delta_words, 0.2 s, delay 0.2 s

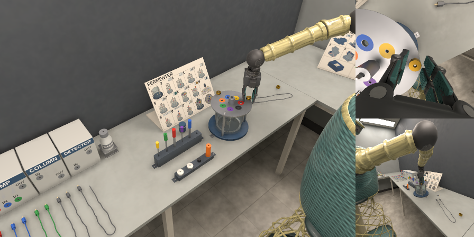R 354 911 1144, 1 100 0, 99 -1 -16, 36. Base. Camera 1112, -2 68 73, 100 3 0

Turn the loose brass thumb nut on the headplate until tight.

R right 0 ccw 43 B500500500
